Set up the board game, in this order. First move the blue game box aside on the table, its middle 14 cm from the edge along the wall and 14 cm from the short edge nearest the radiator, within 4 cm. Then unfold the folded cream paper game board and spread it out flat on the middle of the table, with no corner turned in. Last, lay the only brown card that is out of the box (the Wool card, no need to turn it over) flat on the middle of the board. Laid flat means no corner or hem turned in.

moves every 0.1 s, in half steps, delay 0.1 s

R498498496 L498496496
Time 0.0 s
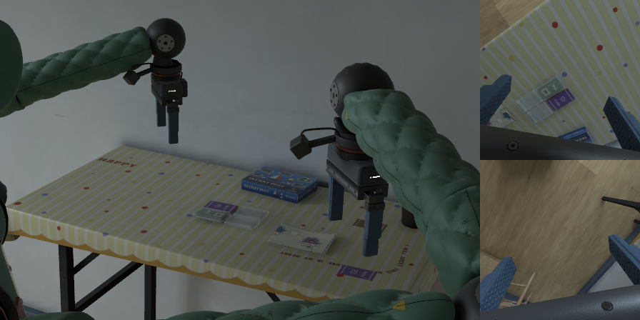C522 R540635517500600500471500596110e553596392 L459654678500600500470500595110e340636656

hold
L499496498
hold
L499498498
L499500498
L498500501
L498500501499502498500
L500500500
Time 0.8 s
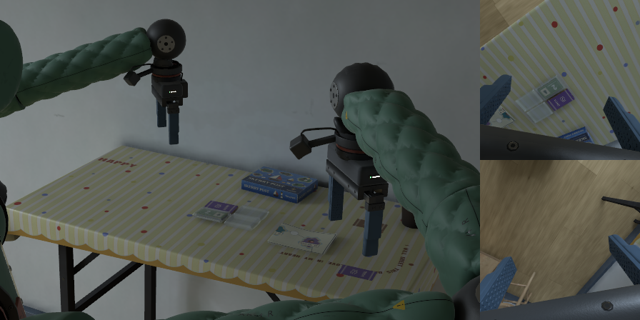C522 R540635517500600500470500596110e553596392 L459655678500600500470500595110e339636656

L501500502e511500504
L501502502500502500500e511502504
L501502502e511502504
L501502502499502498500e508500503
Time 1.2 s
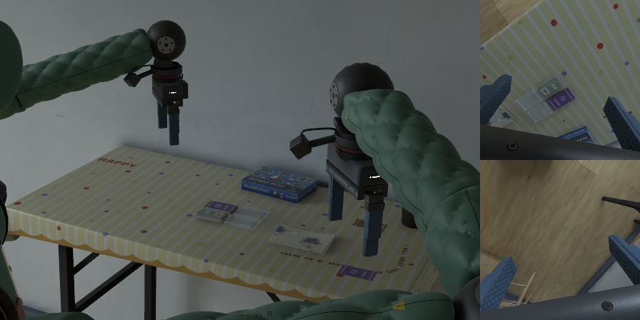C522 R540635517500600500470500596110e553596392 L459656679501600499472501596110e340638656

L501504502e508498503
L502504504497502499500e511500504
L502506504e511500504
L503506505499502498500e508500503
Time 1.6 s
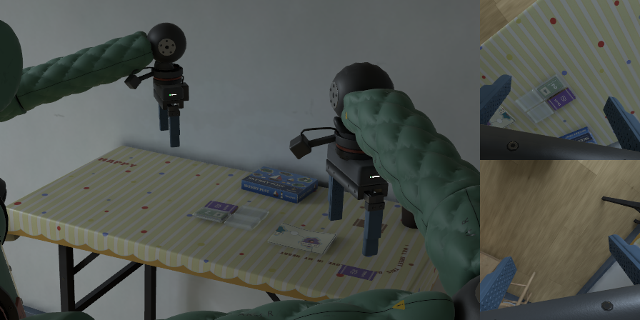C522 R540635517500600500471500596110e553596392 L460658681502600498473503596110e341639656

L503506505499502498500e511498504
L503508505499504498500e511500504
L504508505499504498500e511500504
L504508505499504498500e511502504
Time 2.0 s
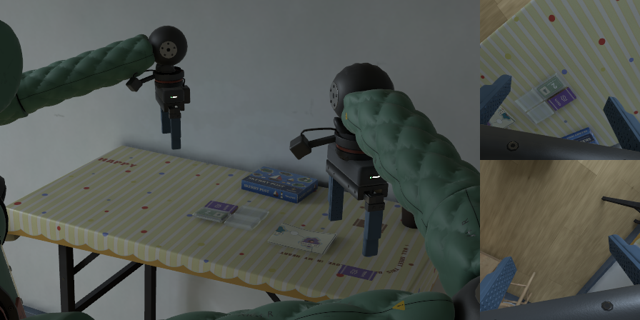C522 R540635517500600500471500596110e553596392 L461660682503600497475504597110e341641656

L506508504497502499500e511504504
L506510504497504499500e518504505
L507510506499504498500e511500504
L507512506498504496500e511498504
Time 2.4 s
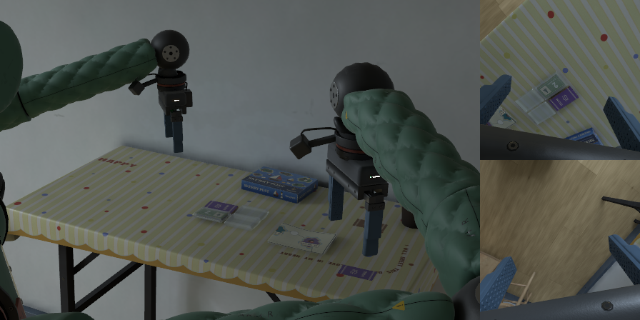C522 R540635517500600500470500596110e553596392 L462663684503600495478506597110e343644656

L507512506498504496500e515504504
L509510505499504498500e518504505
L509514505499504498500e516498506
L511512504497506499500e516498506
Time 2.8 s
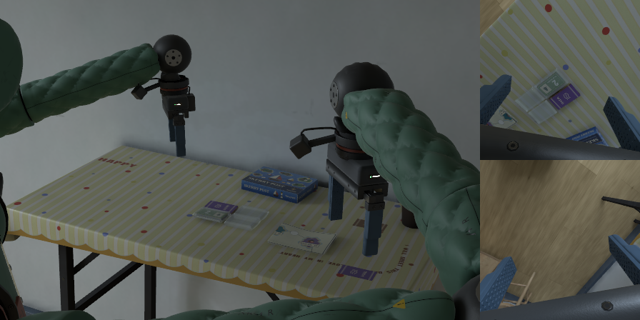C522 R540635517500600500471500596110e553597392 L464666685505600494481507598110e345647656

L511512504497506497500e516496506
L513512505498506496500e518502505
L513514505499506498500e518502505
L515512504499506498500e519494507
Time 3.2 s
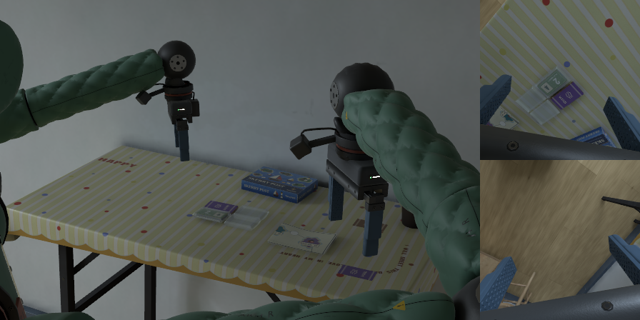C522 R540635517500600500471500596110e553596392 L468670687506599491486509599110e348650657

L514514502499506498500e516494506
L516512501498506496500e520498506
L517510503498506496500e520496506
L517512503499506498500e519492507
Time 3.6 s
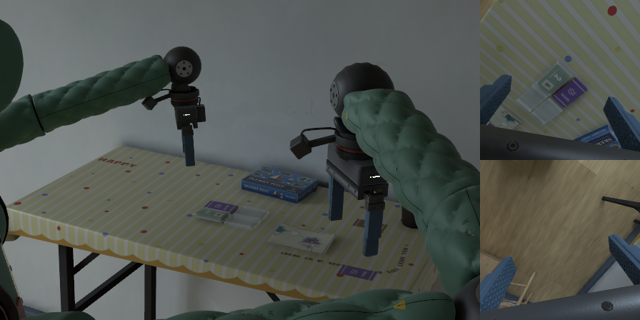C522 R540635517500600500470500596110e553596392 L471673688507599490490511599110e351652657

L519514502501508497500e521492508
L520512500501508497500e523496507
L520512500499508498500e523494507
L521510501499508498500e523492507
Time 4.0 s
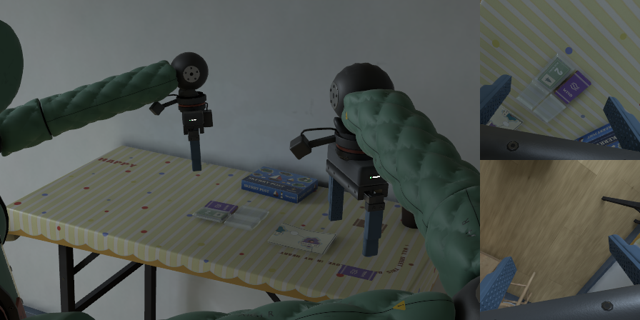C522 R540635517500600500470500596110e553596392 L476677689508599489496511599110e355653658

L521510501501508497500e525498506
L522508499501508497500
L522510499501508497500
L522508501501508497500
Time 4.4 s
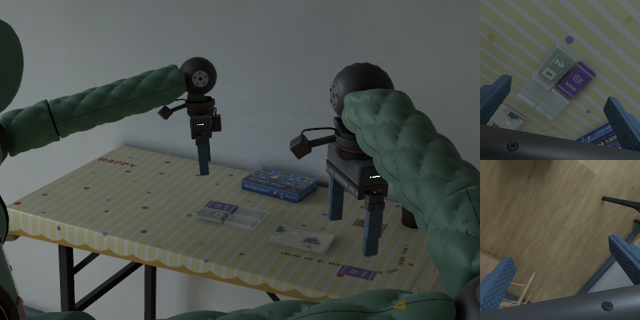C522 R540635517500600500470500596110e553596392 L481680690509599489502511599110e359652659

L522508501501508497500e533512505
L524504500501508497500e533508505
L524504500501508497500e535512504
L524504500501510497500e537516503
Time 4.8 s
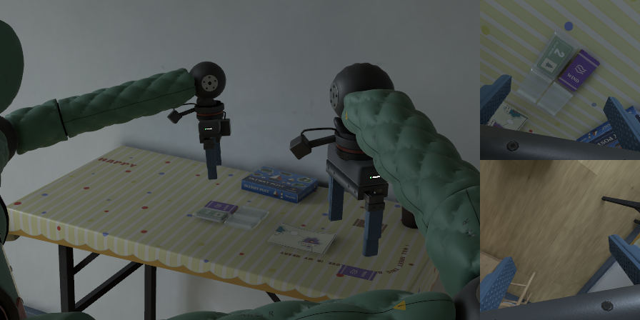C522 R540635517500600500470500596110e553596392 L487682691509599489508511599110e363651660

L524504500501510497500e538520502
L524502500504508498500e538518502
L524502500504508498500e537512503
L526500499504510498500e538514502
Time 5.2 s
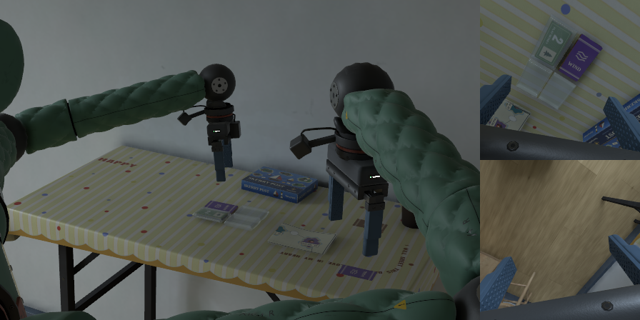C522 R540635517500600500470500596110e553596392 L493684691510599489515509598110e368651661

L525498502504510498500e538512502
L525500502504510498500e538510502
L522498501504508498500e537506503
L524496500504508498500e538508502
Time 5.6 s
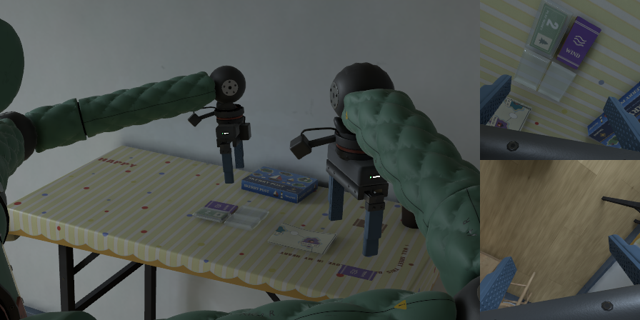C522 R540635517500600500470500596110e553596392 L499685692510599491522507597110e373650662

L522494501504508500500e538506502
L523494502504510500500e538502502
L521494503504510500500e538502502
L521492501504508498500e534500502
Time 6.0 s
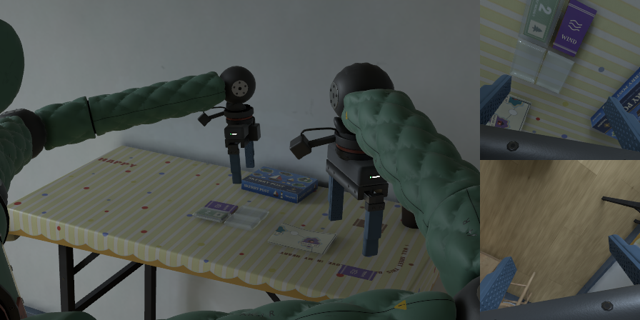C522 R540635517500600500470500596110e553596392 L504684693509599493529504596110e378648663

L521492501505508497500e534500502
L520490504506508499500e531498501
L518490505504508500500e534494502
L518488505504508500500e536498501
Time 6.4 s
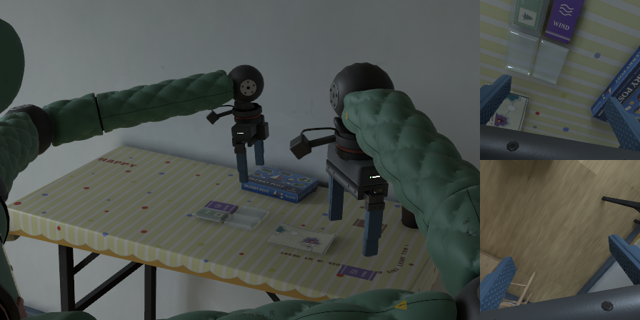C522 R540635517500600500470500596110e553596392 L509683694509599496536501593110e382645663

L517488503506506499500e531498501
L515488504506506499500e534494502
L514486507504506500500e531492501
L514486507504508500500e529494500
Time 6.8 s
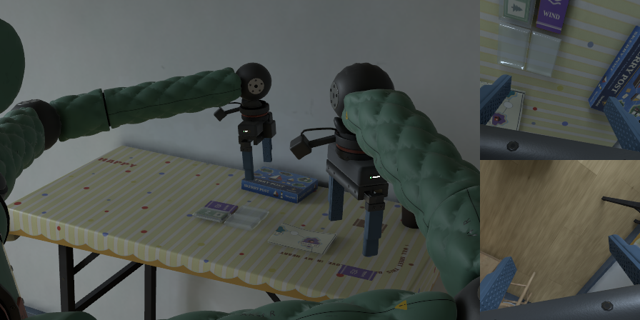C522 R540635517500600500470500596110e553596392 L512682696509600499540498592110e386643664

L513486505506508499500e531494501
L511486506507506501500e529494500
L510486507505504502500e529492500
L510486507504504500500e529494500
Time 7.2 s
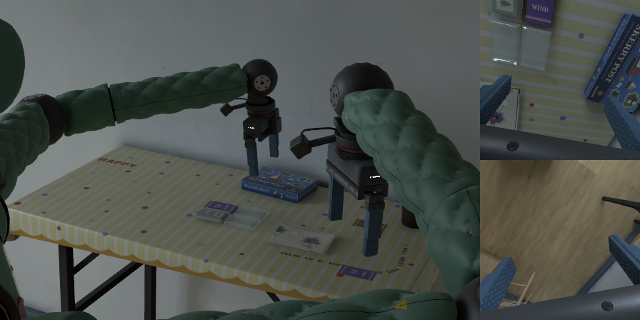C522 R540635517500600500470500596110e553596392 L515680697508600502544494589110e389639664

L509484505504506500500e524490500
L509484505504506500500e529492500
L507486506504504500500e529494500
L507488506504504500500e522494499
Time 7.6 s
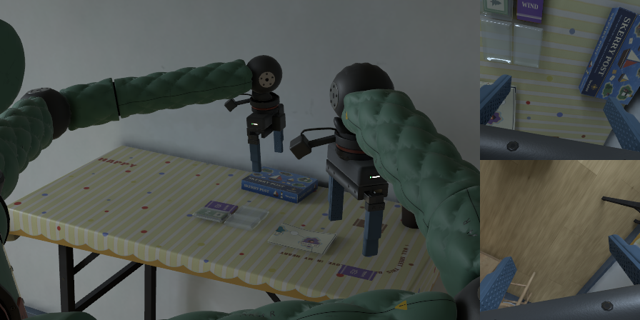C522 R540635517500600500470500596110e553596392 L518677699508600505548491587110e391637664

L505486506504504500500e524492500
L504486505504504500500e524494500
L504486505504502500500e522496499
L503486505504502500500e522498499
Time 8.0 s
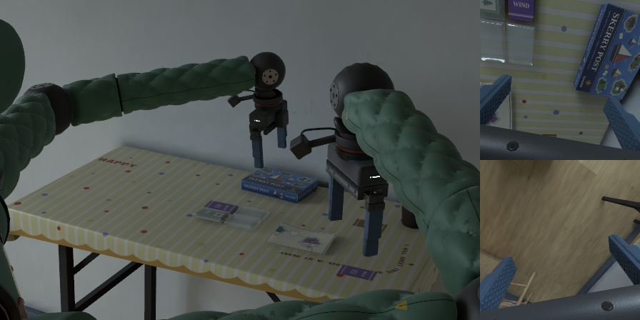C522 R540635517500600500470500596110e553596392 L519675701508599508550489586110e392634664

L503486505503504501500e522494499
L502488504503504501500e522496499
L501490502e522500499
L501490502503502501500e522498499
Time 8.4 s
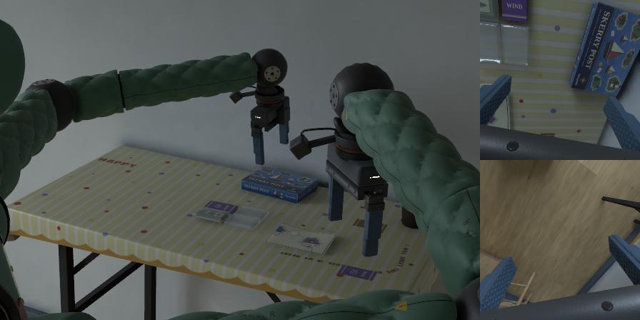C522 R540635517500600500470500596110e553596392 L520674702507599510552488585110e394632664

L501490502e522500499
L501490502502500499500e517498499
L501490502502500499500
hold
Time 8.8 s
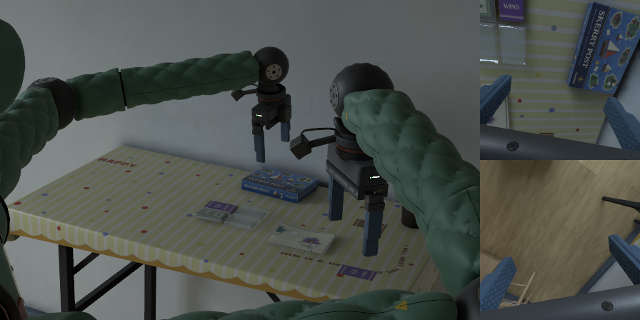C522 R540635517500600500470500596110e553596392 L520672703508599511553487584110e394631664

L499496498
hold
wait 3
L497494497
L496492495
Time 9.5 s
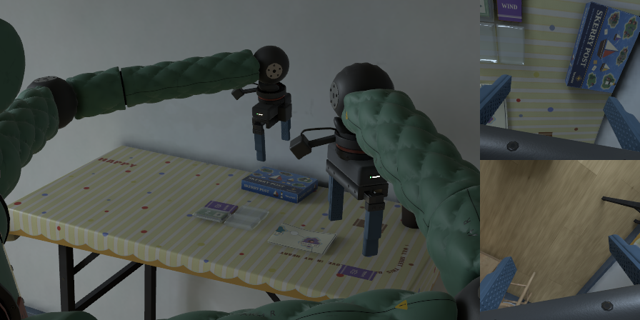C522 R540635517500600500470500596110e553596392 L520672704507599511553487584110e394631664

hold
L498494496
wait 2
L522508505502502499490
L546522514502502499473
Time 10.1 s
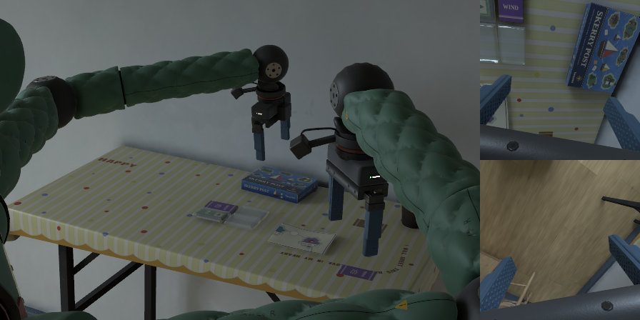C522 R540635517500600500471500596110e553596392 L520672704507599511553486584110e396631664

L569538521
L581546526501500502483e609518482
L586550528e621518477
L586548528502500499490e621520470
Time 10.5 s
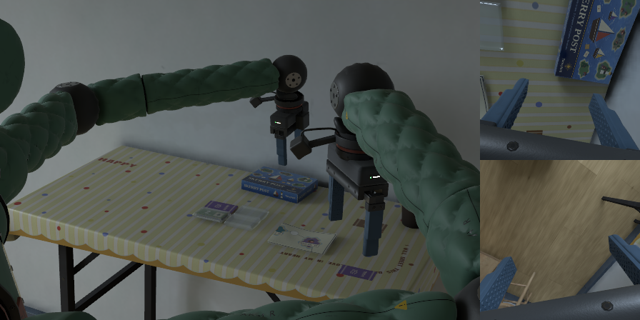C522 R540636517500600500470500596110e553596392 L538683710507599511554487583066e414634661

L571554524
L547556520
L520562515
R497496499 L501564511
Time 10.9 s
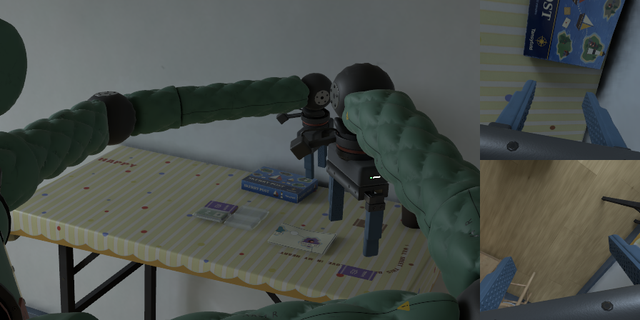C522 R540635517500600500470500596110e553596392 L550695715507599511554487583056e429639657

L485554511
L476538511
L463518515
L451502518
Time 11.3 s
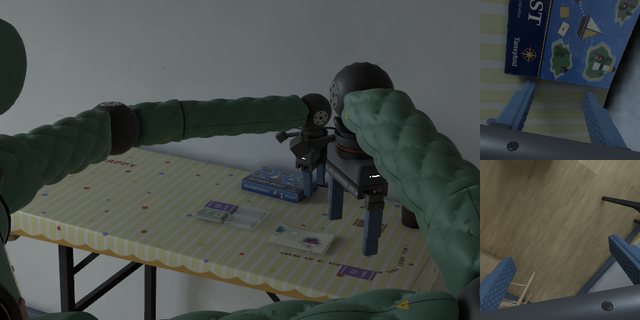C522 R540635517500600500471500596110e553596392 L546706718507599512554486583056e425643658

R497496495 L431496523
L413496527500498500500e447498514
L408494530e442492514
R499498498 L406494530500498500500
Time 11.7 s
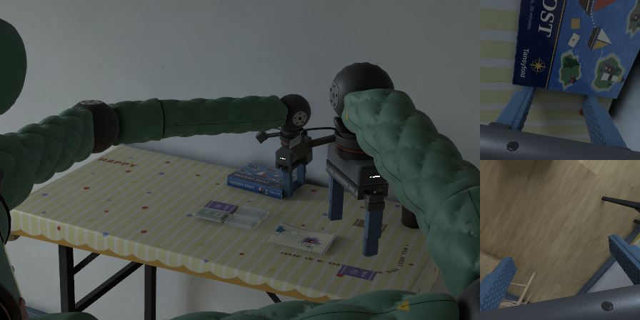C522 R540635517500600500470500596110e553596391 L528706724507599512553486584056e410641662

L411496526500498500500
L409496527500496500500
L409496527
L408494530500498500500
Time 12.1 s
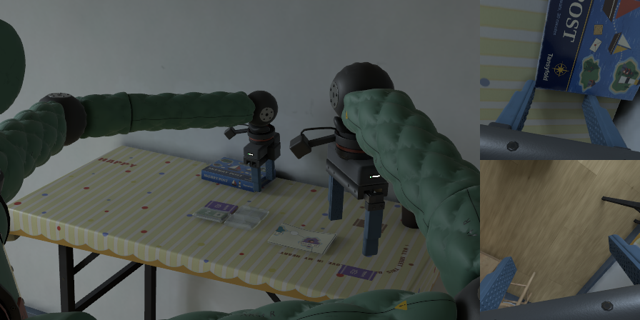C522 R540635517500600500471500596110e553596391 L511706730507599513551486585056e393639664

L405496529500498500500
L407496528500498500500
L406496530500498500500
L408494530500498500500
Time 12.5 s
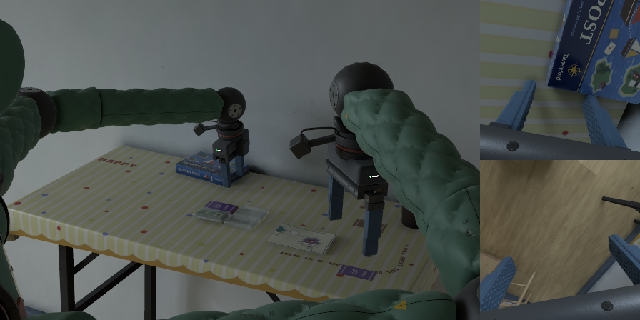C522 R540635517500600500471500596110e553596391 L489706737507599513550485585056e377636664

L407494528500498500500
L407496528500498500500
L410496529500496500500
L407496528
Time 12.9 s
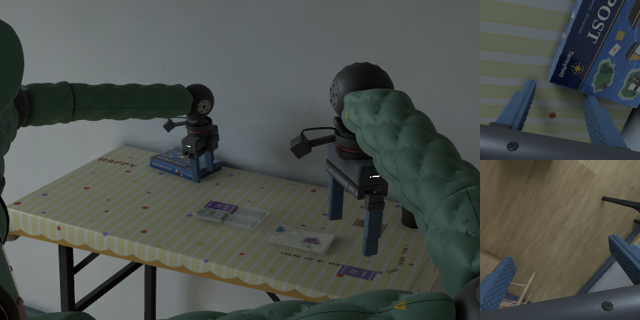C522 R540635517500600500471500596110e553596391 L469706744507599513548485586056e363632663

L409494527500498500500
L413496527500498500500
L427496523
L448494516500498500500
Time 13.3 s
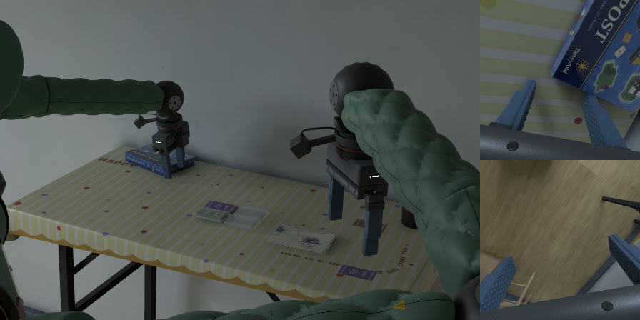C522 R540635517500600500471500596110e553596391 L451706750507599513547485587056e353628661

L470496507
L489496501
hold
hold
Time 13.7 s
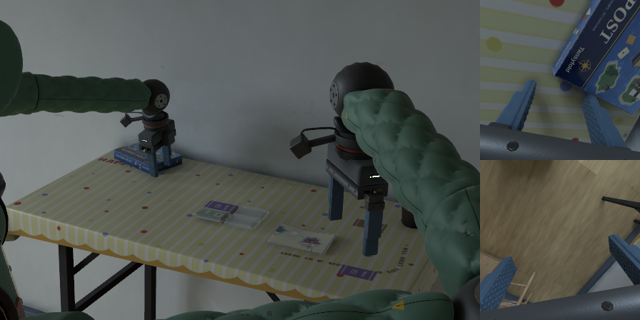C522 R540635517500600500471500596110e553597391 L447706751507599513546486587056e351627660

hold
hold
hold
hold
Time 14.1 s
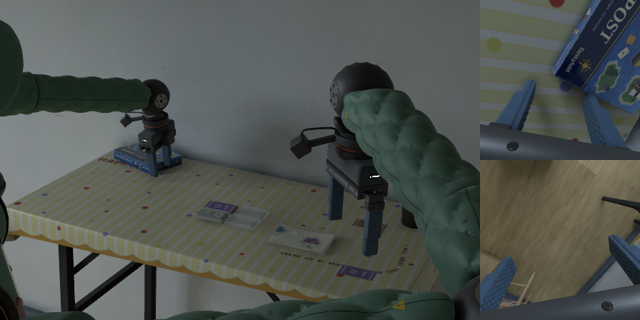C522 R540635517500600500470500596110e553596391 L447706751507599513546486587056e351627660

L514482496500498500500
L526470494499494498497
L524470495498484496500
L512480501496472495494
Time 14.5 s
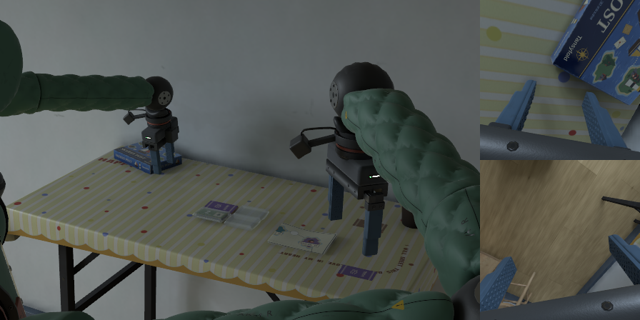C522 R540635517500600500471500596110e553597391 L451703751507599512543486589056e353627661

L507484506495466494500
L507484506495464494497
L507482506495464494500
L506482508495464494500
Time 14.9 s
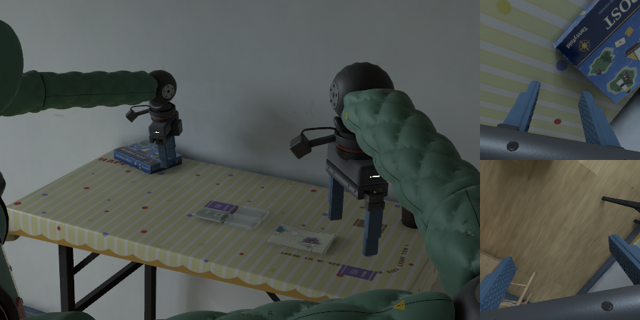C522 R540635517500600500470500596110e553596391 L453700752508599510519488597047e356628661

L506482508495464494500
L506484508497466493495
L506484508497466493500
L506486508495466494497
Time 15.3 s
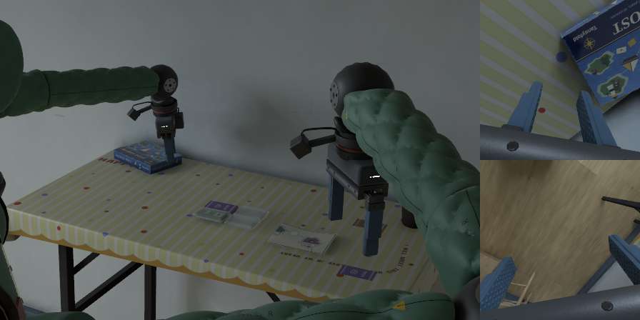C522 R540635517500600500471500596110e553596391 L455697755511599509489492599042e358629662

L504488509495466494500
L504488509495466494497
L505488511494464492500
L506488513497464493500
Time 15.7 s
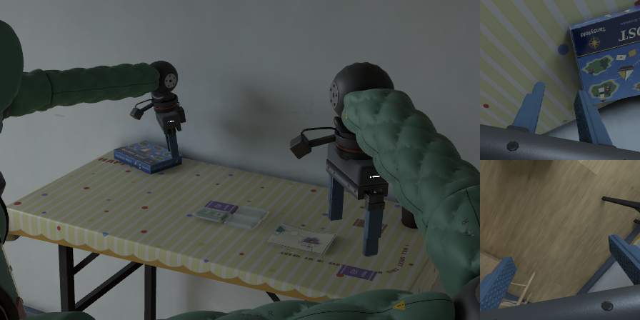C522 R540635517500600500470500596110e553596391 L456695758514599508463498593036e360630662

L505490520503466492500e524506504
L506490528508468490500e522504505
L504494533510468489500e522508505
L505498535510468489496e525512506
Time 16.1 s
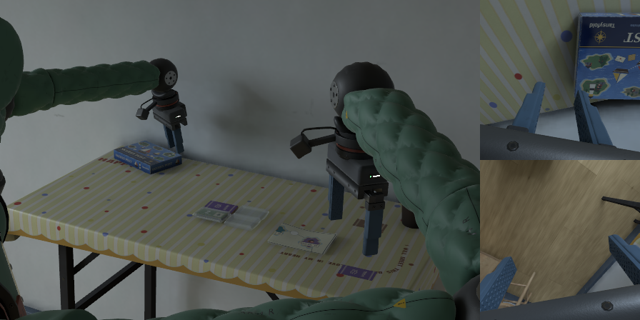C522 R540635517500600500470500596110e553596391 L458694763517597514443498582036e361629662

L505498540511466490500
L504498538511468490495
L503502536511468490500
L503502536511468490500
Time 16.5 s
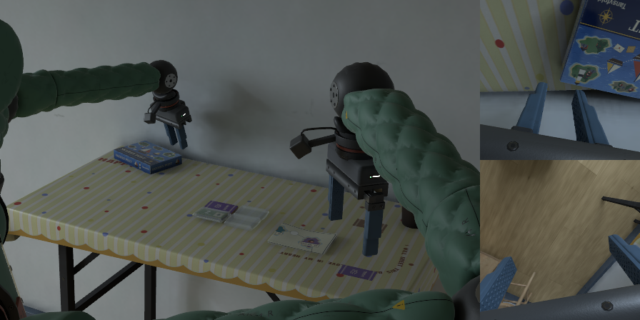C522 R540635517500600500470500596110e553596391 L459696773519594527422498563031e363631663

L504502531511470490500
L501504526509474491500
L500514520506482495500
L502526514
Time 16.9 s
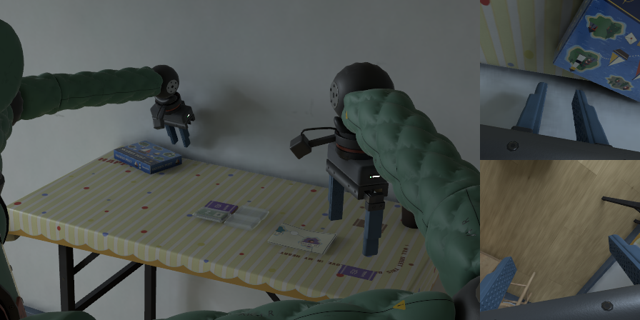C522 R540635517500600500470500596110e553596391 L460697778519591536412499548031e366632663

L502534510502498499500
L497534508502498499513
L479520512502496499500
L459506517500492500527
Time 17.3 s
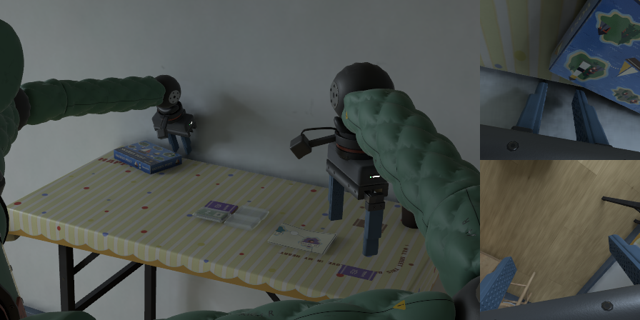C522 R540635517500600500470500596110e553596391 L459706782518591538411499545043e369634663

L448496520500490500500
L448494517500492500513
L447494514500492500500
L449496504500490500505
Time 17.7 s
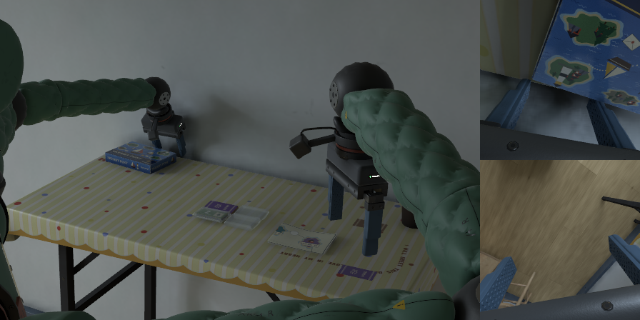C522 R540635516500600500471500596110e553596391 L449706786516591539408499540071e365633663

L452496483500492500500
L455494466500494500504
L461494459
L470494463500498500500
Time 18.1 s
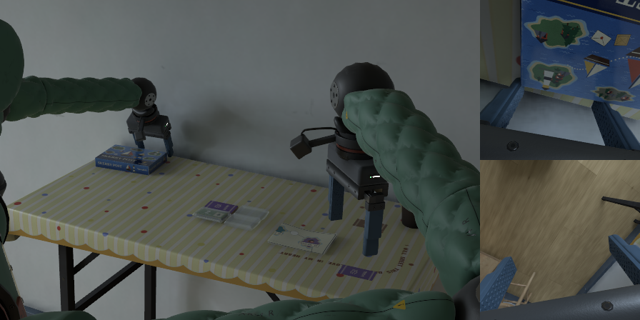C522 R540635517500600500471500596110e553596391 L438706781514591540406499535080e354628661

L483496477500498500500
hold
hold
R499498498
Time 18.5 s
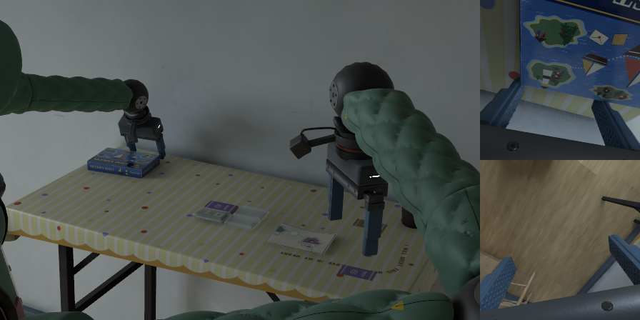C522 R540635517500600500471500596110e553597391 L436706778513591540406499534080e351627660

L498494496
L498490496
L505478497500504500500
L514462498496510502500
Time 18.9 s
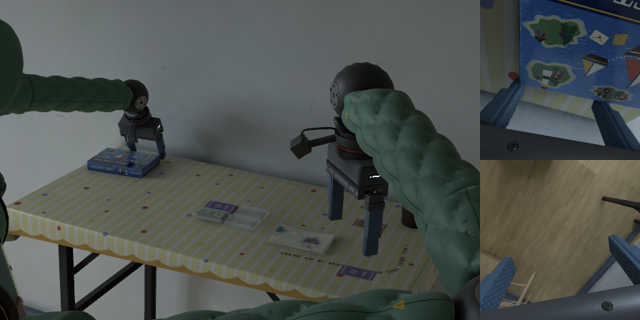C522 R540635517500600500470500596110e553597391 L437704778514591539406499535080e350627660

L519452489493520503500
L522450476491528504500
L524452467492532506500
L531458462492532506496
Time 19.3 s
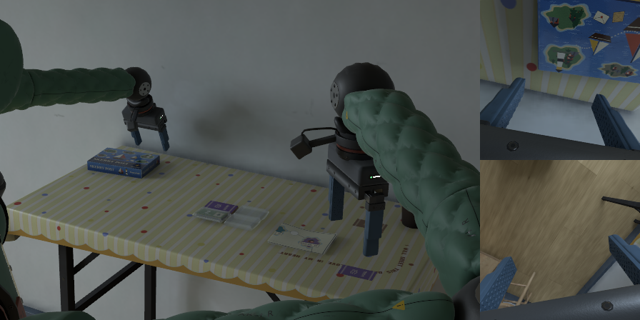C522 R540635517500600500471500596110e553597391 L441696775517593532413499549080e351626660

L537470456493534508500
L540478453495536509493
L541482450498536510500
L541482450498534510497
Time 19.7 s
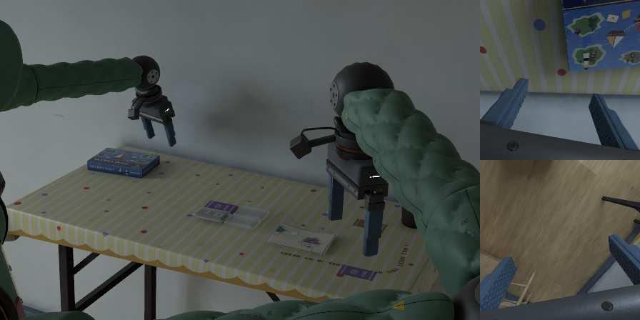C522 R540635517500600500470500596110e553597391 L449691766518596523429496570073e353626660

L541484450497532508500
L542484448497534508497
L541484450497536508500
L541484450497534508500
